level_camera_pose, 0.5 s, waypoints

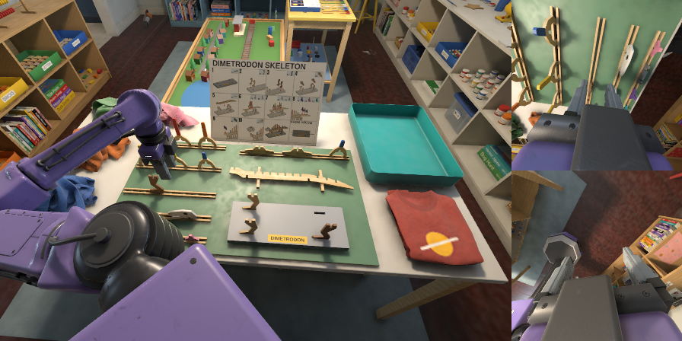R 654 296 -247, 0 100 0, 68 0 -74, 94. L -249 524 439, 0 100 1, -8 1 -100, 35. Base. Head 47 50. Camera 675, 0 77 64, 100 0 0
R664574188500600500568500426094 L438631360500600501492501400035 B500500500 E500500

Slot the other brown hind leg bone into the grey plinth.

L422645364500600500493500400035
